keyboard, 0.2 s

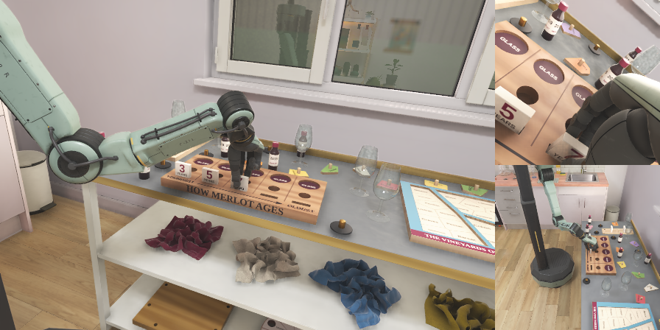R 10 376 811, 1 100 4, 33 -4 94, 23, tips 19 34 148, 30 76 150, 8 77 150, -14 50 73. Base. Camera 436, 3 38 93, 100 -8 0

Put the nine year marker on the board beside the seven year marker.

> r10 z7 thumb 0 -5 0 index 0 5 0 middle 0 5 0 ring -1 -1 5
